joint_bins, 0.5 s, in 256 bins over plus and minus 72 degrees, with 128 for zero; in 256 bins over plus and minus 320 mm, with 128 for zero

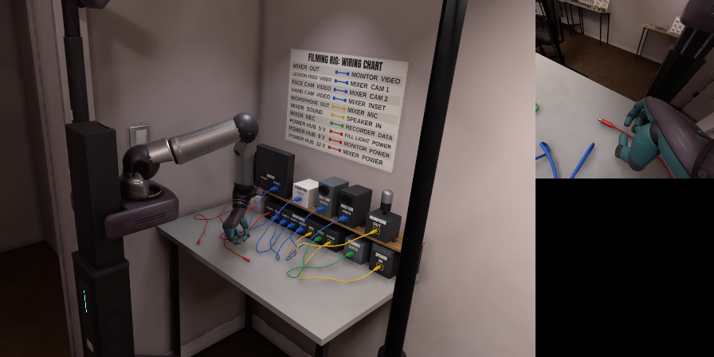R joints 30 71 36 97 119 -79 44, 395 -120 47, 6 -40 -92, -99 -13 -1, 5, tips 18 32 107, 18 62 108, 7 43 74, -10 40 66, -22 39 59. Torso joints 785. Base. Camera -597 -1245 858, 66 67 -34, 72 -69 5

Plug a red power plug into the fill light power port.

128 128 128 128 128 128 128 16 128 127 128 128 129 128 128 128 128 128 128 128 128 128 128 128 128 128 128
